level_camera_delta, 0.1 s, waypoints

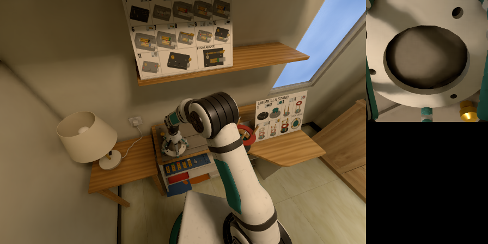R -58 791 479, 0 100 0, -29 0 96, 158, tips 0 -89 146, 86 -28 146, 52 71 146, -51 70 146, -85 -28 146. Camera 817, 0 75 66, 100 0 0

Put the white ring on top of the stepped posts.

R500499500501500501484t500515504i475509505m485479505r514481505l526508505
